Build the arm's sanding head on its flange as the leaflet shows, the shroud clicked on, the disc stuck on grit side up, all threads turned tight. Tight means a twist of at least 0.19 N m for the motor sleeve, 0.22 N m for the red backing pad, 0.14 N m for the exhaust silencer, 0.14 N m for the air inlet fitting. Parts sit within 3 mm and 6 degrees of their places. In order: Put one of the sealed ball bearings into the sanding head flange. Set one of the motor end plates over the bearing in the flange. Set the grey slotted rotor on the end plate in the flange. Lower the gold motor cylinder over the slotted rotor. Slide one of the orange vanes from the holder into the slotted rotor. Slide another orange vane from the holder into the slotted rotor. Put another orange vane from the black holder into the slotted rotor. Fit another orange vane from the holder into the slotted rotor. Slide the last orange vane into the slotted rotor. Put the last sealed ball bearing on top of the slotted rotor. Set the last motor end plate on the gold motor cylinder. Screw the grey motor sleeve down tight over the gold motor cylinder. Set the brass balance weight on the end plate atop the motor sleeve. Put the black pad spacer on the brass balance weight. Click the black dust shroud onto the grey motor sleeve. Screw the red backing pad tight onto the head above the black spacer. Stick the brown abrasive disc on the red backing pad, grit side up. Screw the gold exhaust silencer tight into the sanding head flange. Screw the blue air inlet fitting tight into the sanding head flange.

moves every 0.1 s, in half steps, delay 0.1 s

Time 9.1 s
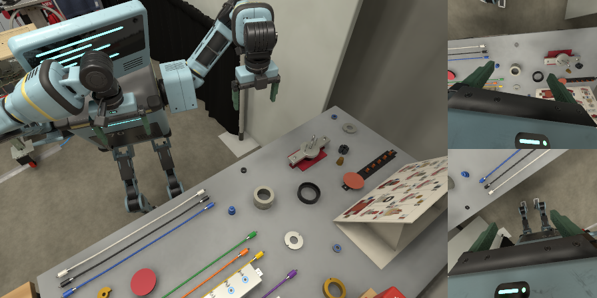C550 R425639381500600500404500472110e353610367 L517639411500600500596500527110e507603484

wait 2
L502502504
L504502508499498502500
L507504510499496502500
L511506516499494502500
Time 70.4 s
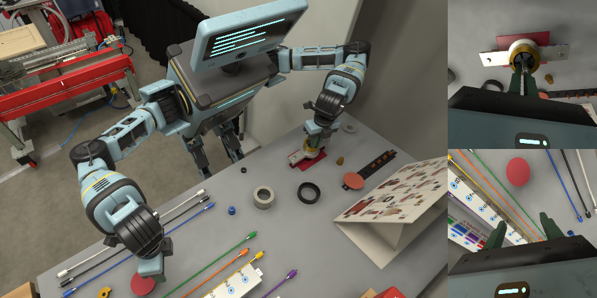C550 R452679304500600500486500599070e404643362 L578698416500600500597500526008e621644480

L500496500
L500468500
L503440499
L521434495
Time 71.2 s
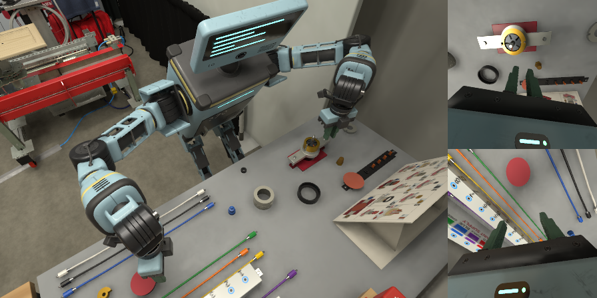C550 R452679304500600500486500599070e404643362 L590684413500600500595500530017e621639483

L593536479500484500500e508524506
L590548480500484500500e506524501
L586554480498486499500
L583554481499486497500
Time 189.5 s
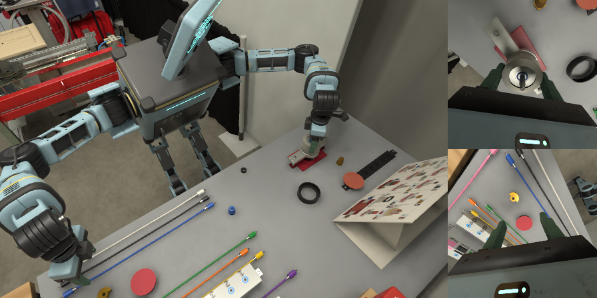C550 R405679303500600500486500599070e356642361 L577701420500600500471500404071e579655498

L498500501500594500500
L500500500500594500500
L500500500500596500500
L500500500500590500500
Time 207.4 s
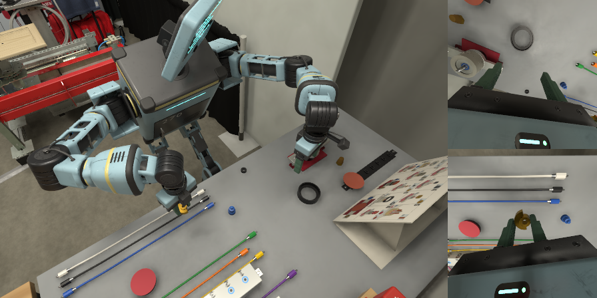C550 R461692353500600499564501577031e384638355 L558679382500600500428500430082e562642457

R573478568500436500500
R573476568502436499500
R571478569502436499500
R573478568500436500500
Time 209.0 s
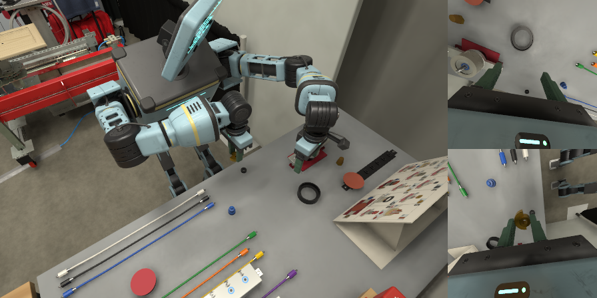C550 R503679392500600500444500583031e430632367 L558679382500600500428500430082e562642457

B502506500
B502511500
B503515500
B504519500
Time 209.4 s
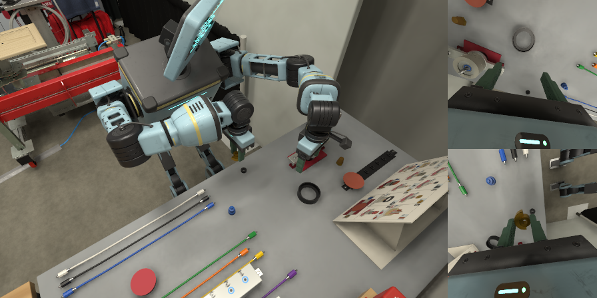C550 R505679393500600500444500583031e432632367 L560679382500600500428500430082e564642458

B505522499
B505525499
B506528500
R501500502 B506532500
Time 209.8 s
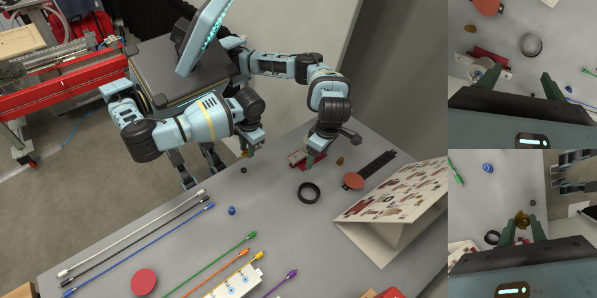C550 R513679396500600500444500583031e441632371 L568679385500600500428500430082e573642461

B507533499
B507535499
B508536500
B508537500
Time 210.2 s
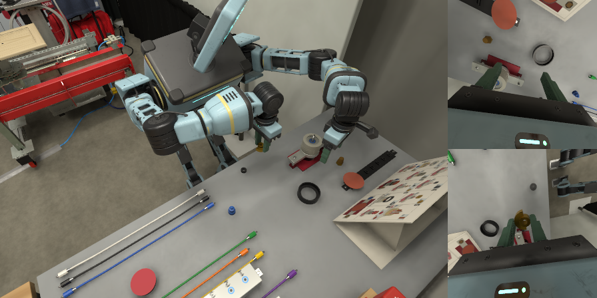C550 R526680401500600500445500583031e455632377 L581679391500600500428500430082e587642467

B508537499
B508537499
B508537499
B507535499
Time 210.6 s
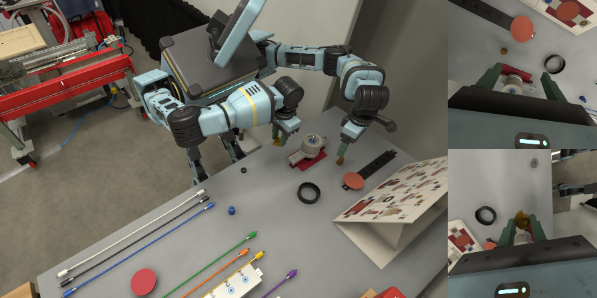C550 R543680408500600500445500583031e471632383 L599679397500600500428500430082e603642472

B506532500
B506530500
B506528500
B505525499
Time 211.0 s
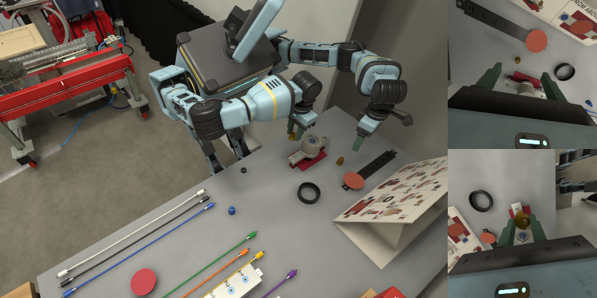C550 R556680413500600500445500583031e484632389 L611679402500600500428500431082e616642478

B505522499
B504518500
B503514500
B502509500
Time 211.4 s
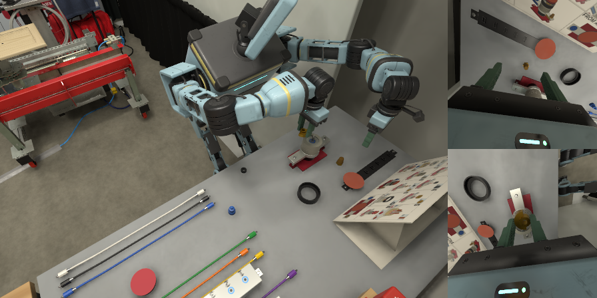C550 R567680417500600500445500583031e494632392 L622679406500600500428500431082e626642482

B501505500
hold
hold
R525502506
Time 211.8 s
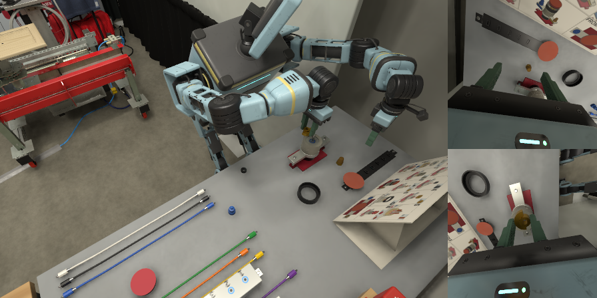C550 R569680418500600500445500583031e496632393 L625679407500600500428500431082e629642483

R551508512
R549518513500498500500
R532522508
R513516502
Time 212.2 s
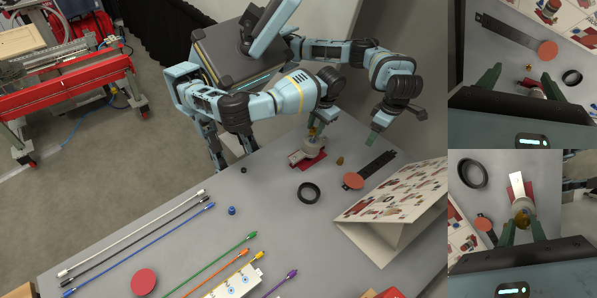C550 R577682420499600500444500583031e504634397 L625679407500600500428500431082e628642483

R504506501
hold
R500500500
hold
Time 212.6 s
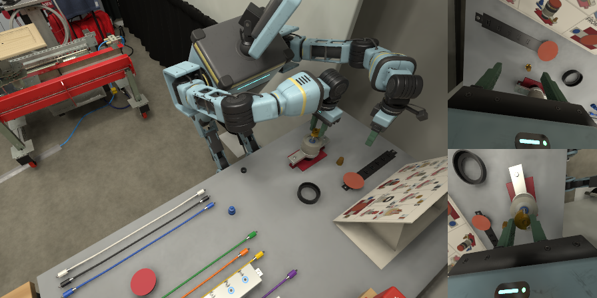C550 R579684421500600500444500583031e505635398 L624679407500600500428500431082e628642483

hold
hold
hold
R500510500502500499500
R500518500
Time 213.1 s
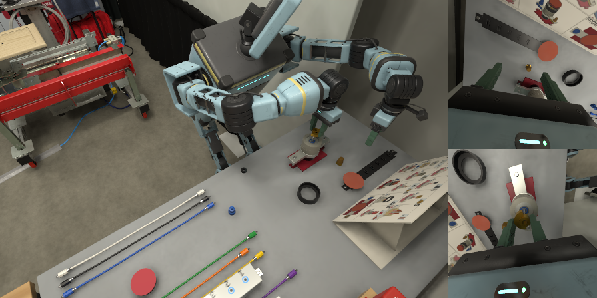C550 R579684421500600500444500583031e505635398 L624679407500600500428500431082e628642483

R500520500
R500518500
R500516500
R500516500
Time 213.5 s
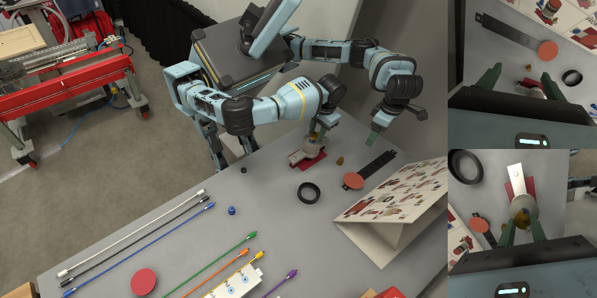C550 R579689421500600501444499583031e505637397 L624679407500600500428500431082e628642483

hold
R500504500
hold
hold
R500510500
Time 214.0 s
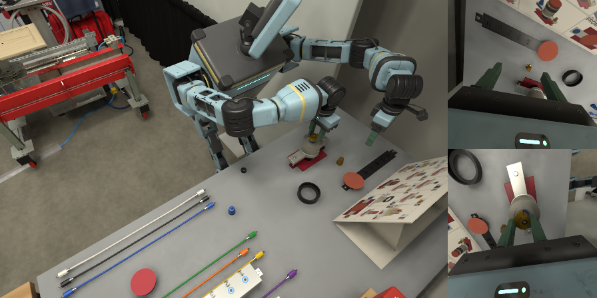C550 R579690421500600501444500583031e505639397 L624679407500600500428500431082e628642483

R500520500
R500522500
R500516500
R500508500
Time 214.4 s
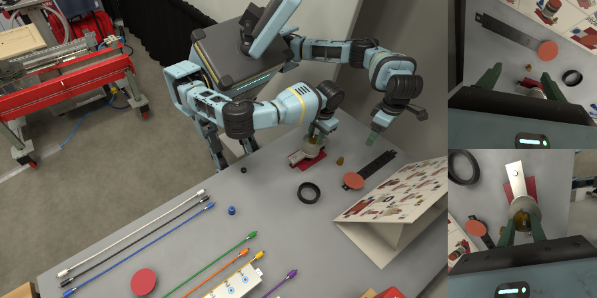C550 R579694421500600501444499583031e505640396 L625679407500600500428500431082e628642483

R500502500500500500511
hold
hold
hold
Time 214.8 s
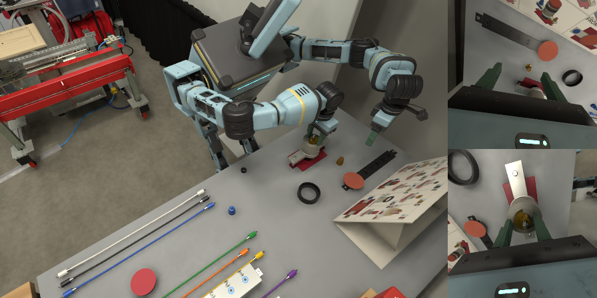C550 R579695421500600501444500583042e505641396 L624679407500600500428500431082e628642483

R500494500
R500466500
R493438498
R457446491
R420472483e426476464
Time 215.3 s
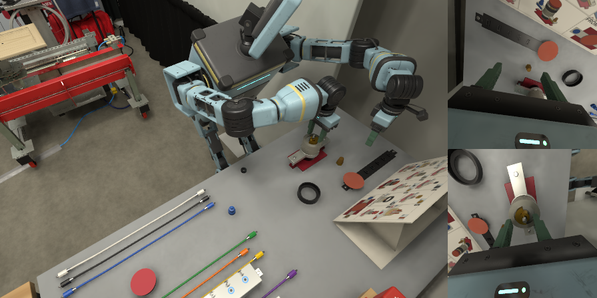C550 R579690421500600501444500583042e505638396 L625679407500600500428500431082e628642483

R399494477
R395510477
R400530479
R404548480
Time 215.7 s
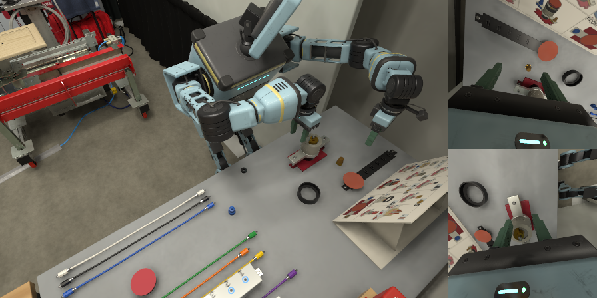C550 R558685416501600501444500583042e486635388 L624679407500600500428500431082e628642483

R406560479
R409562480
R409562482e413530485
R409560482e411528492
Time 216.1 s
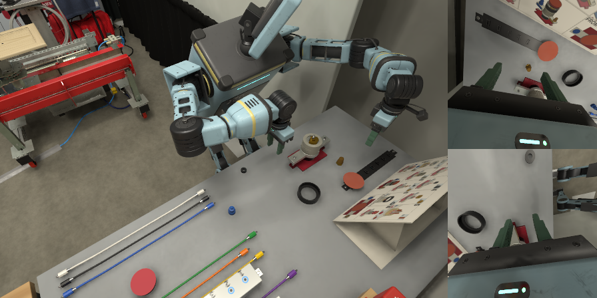C550 R538697411501600500444500583042e466642381 L624679407500600500428500431082e628642483

R411558482
R416558482
R432546485
R453530491
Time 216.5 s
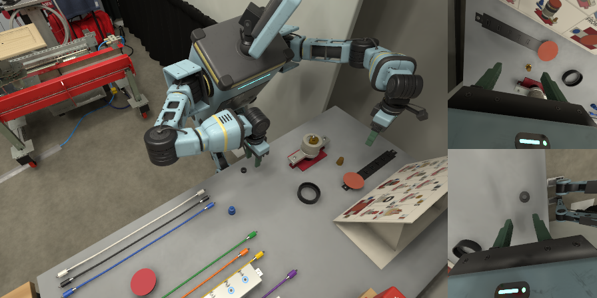C550 R518710407501600501444500583042e445650380 L624679407500600500428500431082e628642483

R475516496
R493506498
R500502500
hold
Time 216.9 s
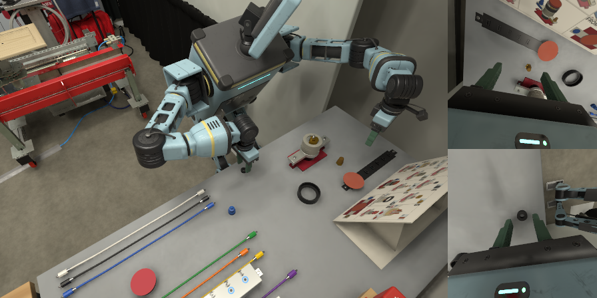C550 R512715406501600501444500583042e438653381 L624679407500600500428500431082e628642483

hold
R498514501
R497526499500498500500
R499528498
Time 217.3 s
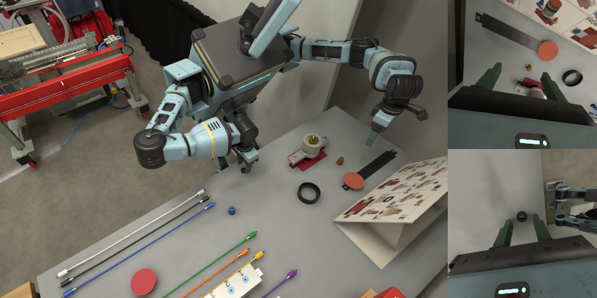C550 R512716406500600501444500583042e438654381 L624679407500600500428500431082e628642483

R502520499
R501512502
hold
hold
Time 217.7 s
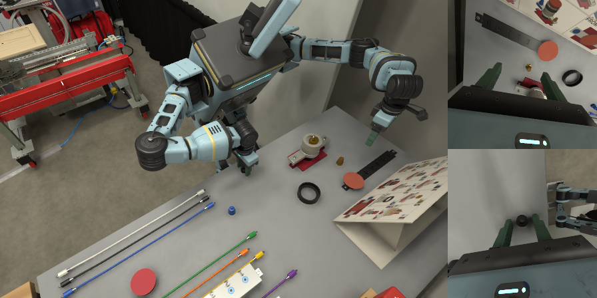C550 R511721406500600501443500582042e439656381 L624679407500600500428500431082e628642483

R499500498500500500460
R499500498500500500460
R500500500500500500460
R500500500498500501472
hold
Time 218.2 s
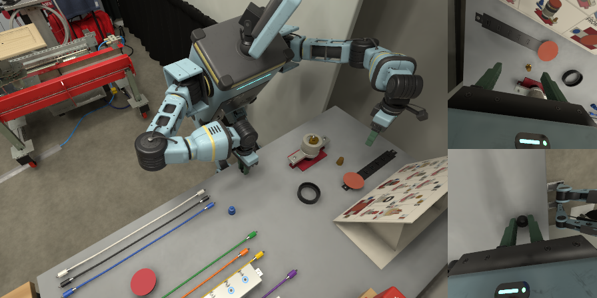C550 R511721406500600501444500583023e438656381 L624679407500600500428500431082e628642483

hold
hold
hold
R507470502e506476500
R518440504
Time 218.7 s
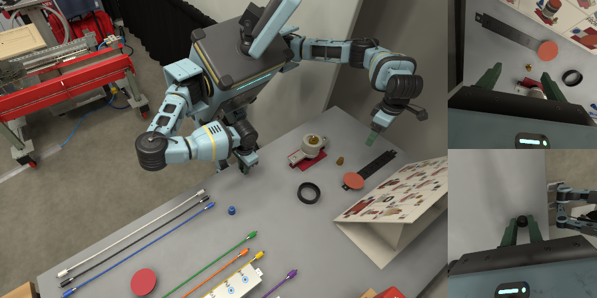C550 R511721406500600500443500583022e439656381 L624679407500600500428500431082e628642483

R548434511
R575440517
R589444520
R589448520e594464504
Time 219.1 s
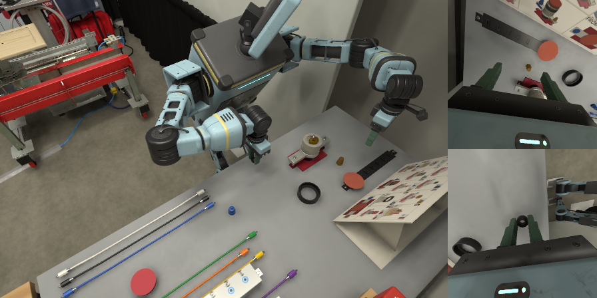C550 R524706409500600500443500582022e450648380 L624679407500600500428500431082e628642483

R590448522e592462511
R592446522e590468516
R589446520e586470522
R589448520e583472527
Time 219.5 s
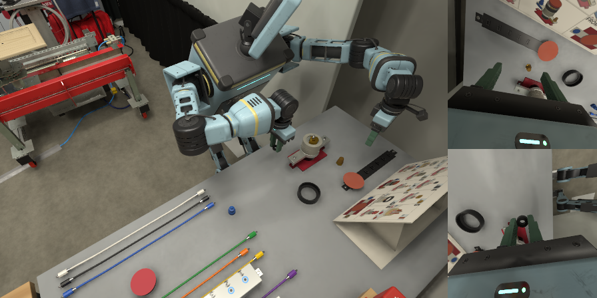C550 R544694414500600500444500583022e471641382 L624679407500600500428500431082e628642482

R591450520e583472533
R594454521e581476538
R596464522e585482545
R592476522
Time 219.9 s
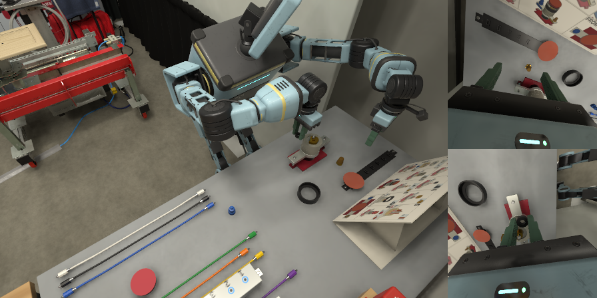C550 R564683418500600500443499582022e490634389 L624679407500600500428500431082e628642483

R568494515499500498500
R543510509
R518512504
R506506500
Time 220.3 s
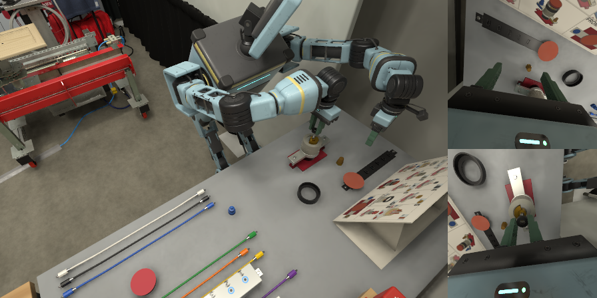C550 R578683422500600500443500582022e504634397 L625679407500600500428500431082e628642483

R502502499
hold
hold
hold
R499514498
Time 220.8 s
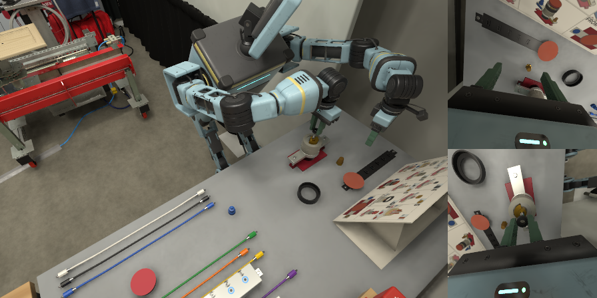C550 R578683422500600500443500582022e505635398 L624679407500600500428500431082e628642483

R499528498
R500528500
R501520502
R500516500
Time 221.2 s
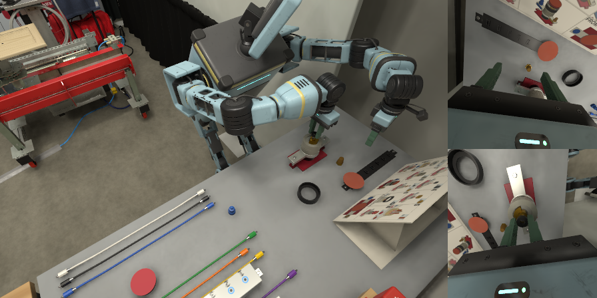C550 R578688421500600500444500583022e505637397 L624679407500600500428500431082e628642483

R500516500
R500516500
R500516500
hold
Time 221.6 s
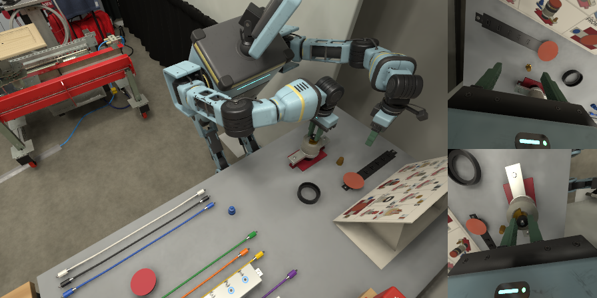C550 R578692421500600500443500582022e505639396 L624679407500600500428500431082e628642483

R500502500
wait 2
R500502500500500500512
hold
R500500500
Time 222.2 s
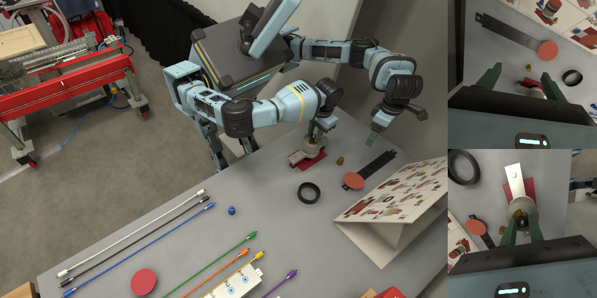C550 R578692421500600500443500583025e505639396 L624679407500600500428500431082e628642483

hold
R499480498
R496450493
R481444470
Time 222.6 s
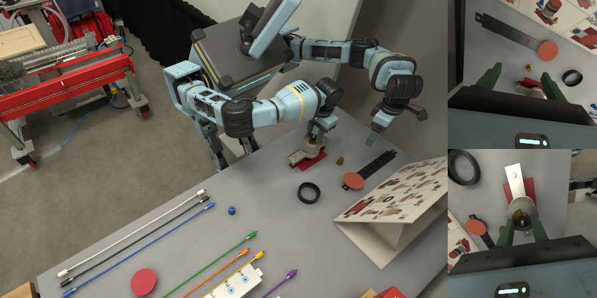C550 R578691421500600500443500582034e505638396 L625679407500600500428500431082e628642483

R459462436
R444482411
R441488406e431498464
R441488408e433498470
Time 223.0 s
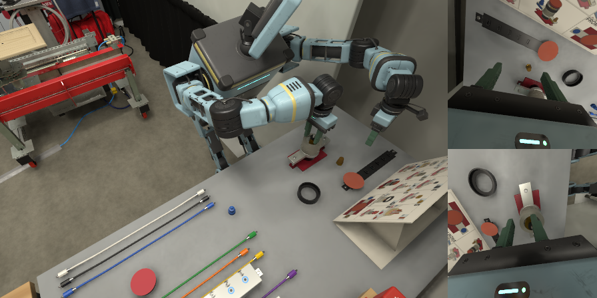C550 R570682409501600500444500583034e495636391 L624679407500600500428500431082e628642483

R442488410e438502474
R450492420501500502500e449504481
R460492438
R477496463
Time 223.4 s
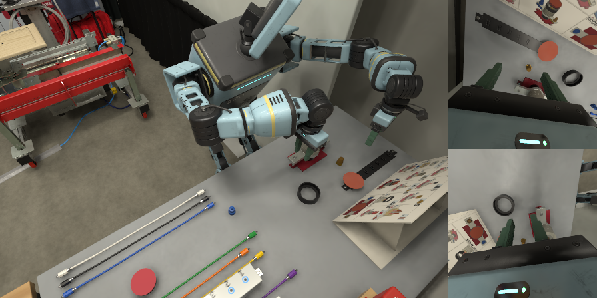C550 R559680391501600500443500583034e481636386 L624679407500600500428500431082e628642483

R490498484
R499500496
hold
hold
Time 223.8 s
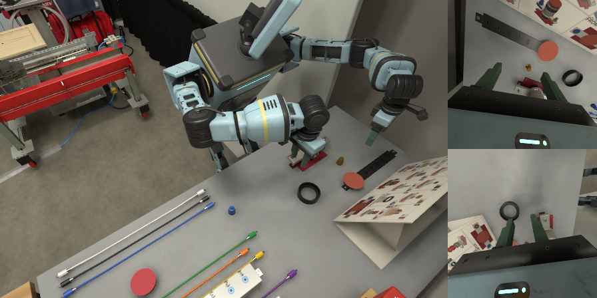C550 R555679384500600501443500582034e478636385 L625679407500600500428500431082e628642483

B502498505
B507491519
B513483536
B518478548
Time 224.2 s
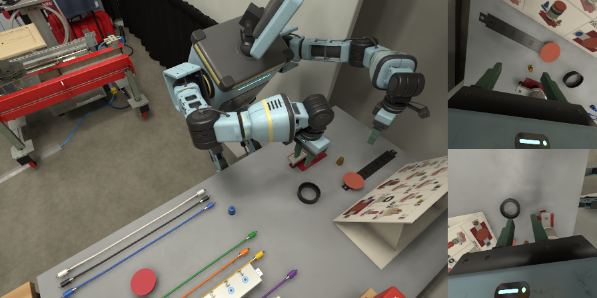C550 R559679384500600500440500580034e481636382 L628679410500600500431500428082e628642484

B519478549
B515482540
B508489523
hold
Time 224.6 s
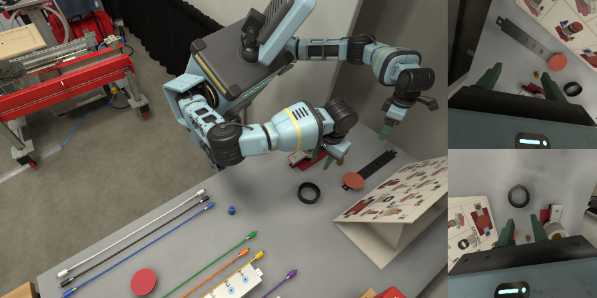C550 R572679381500600501430499572034e496636369 L637679415500600500441500419082e628642490

hold
hold
hold
hold
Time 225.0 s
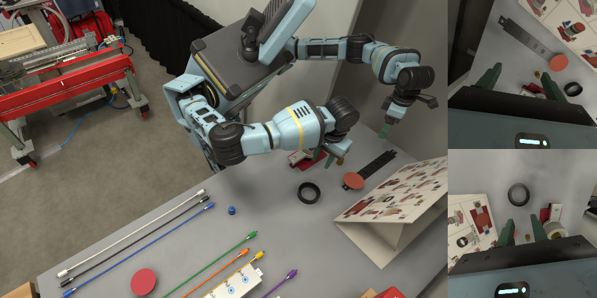C550 R573679382500600500430500571034e497636369 L637679416500600500441500419082e628642491

hold
hold
hold
hold
R497528496500500500540
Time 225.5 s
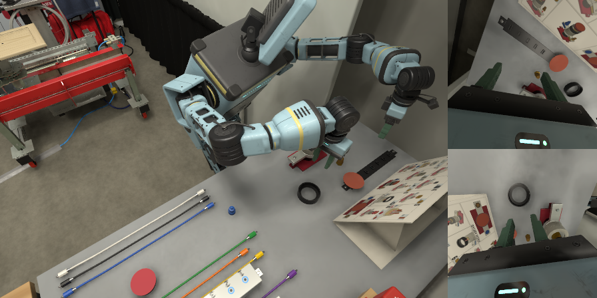C550 R573679382500600500430500571034e497636369 L637679416500600500441500419082e628642491

R495556491500500500540
R492578487500500500540
R494586485500500500540
R494588485500500500534
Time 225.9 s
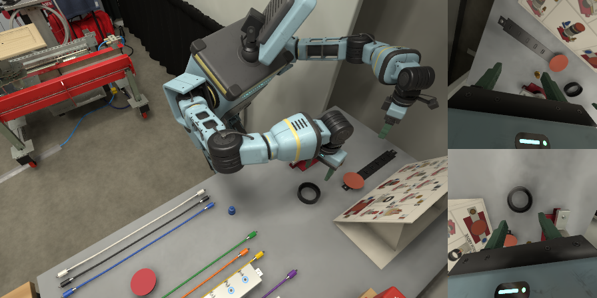C550 R571692379500600500430500571072e496642366 L637679416500600500441500419082e628642491

R492582487
R493564491
R495544493500498498500
R499524496
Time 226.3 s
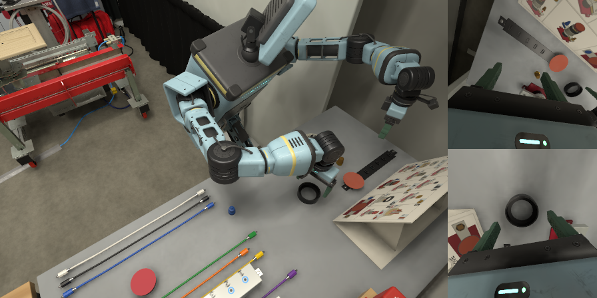C550 R570708377500600500430500571098e494650364 L637679416500600500441500419082e628642491

R500508498500500500500
hold
hold
R500518502e500502500
R498536502e502508500
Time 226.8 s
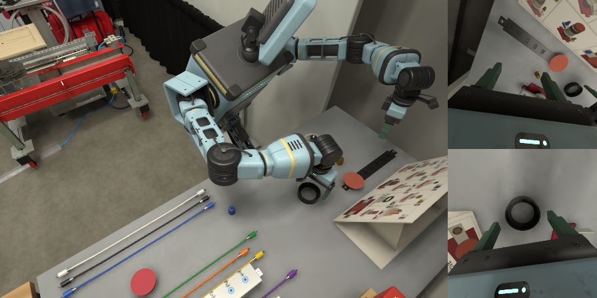C550 R570710376500600500429500571098e493652363 L637679416500600500441500419082e628642491

R498540500
R500530500
R500516500
hold
